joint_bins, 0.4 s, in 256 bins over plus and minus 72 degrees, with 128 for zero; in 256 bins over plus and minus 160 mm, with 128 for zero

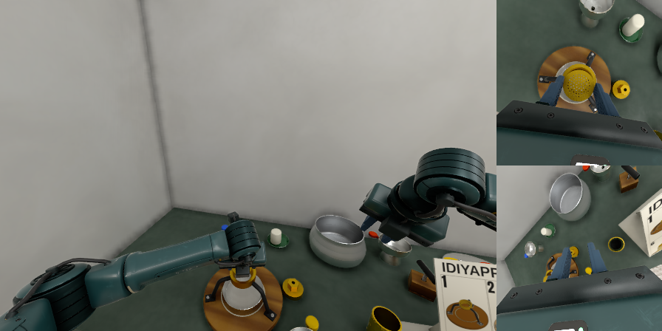R joints 78 63 -55 125 -112 100 95, 462 -282 314, 54 -9 -84, -58 -76 -29, 32. L joints 70 15 -78 94 -139 91 77, 536 13 143, 51 3 -86, 6 -100 0, 56. Torso joints 393. Base. Camera 123 -1 584, 94 -1 -33, -1 -100 0

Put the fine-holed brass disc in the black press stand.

129 132 133 124 131 129 137 74 128 127 127 126 127 128 128 120 128 128 128 128
